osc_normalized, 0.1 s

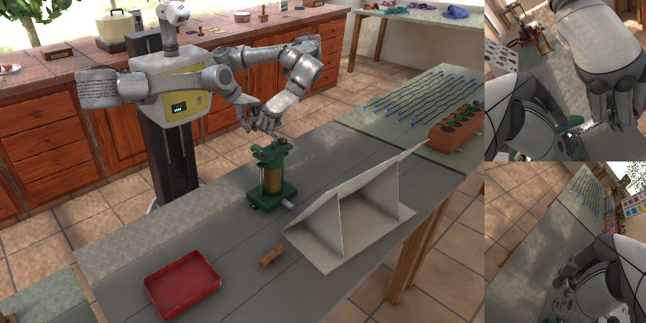R 506 26 202, 18 -1 -98, 9 100 0, 9, tips 17 40 134, 28 68 137, 7 63 136, -11 44 71. L 582 40 222, -20 -2 -98, 3 100 -3, 9, tips 17 -33 122, 18 -69 124, 7 -47 80, -11 -43 71. Base. Camera 1269 -653 765, -63 53 -57, 65 76 -3

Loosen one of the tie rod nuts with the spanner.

[0.012, -0.061, -0.001, 0.001, -0.002, 0.047, 0.97, 0.000, 0.000, 0.000, -0.001, -0.008, -0.004, 0.000, -0.007, 0.004, 0.000, 0.000, 0.000, 0.005, -0.035, -0.001, -0.002, -0.003, 0.114, 0.82, 0.000, 0.000, 0.000, 0.000, 0.000, 0.000, 0.000, 0.000, 0.000, 0.000, 0.000, 0.000, -0.001, -0.001, -0.001]
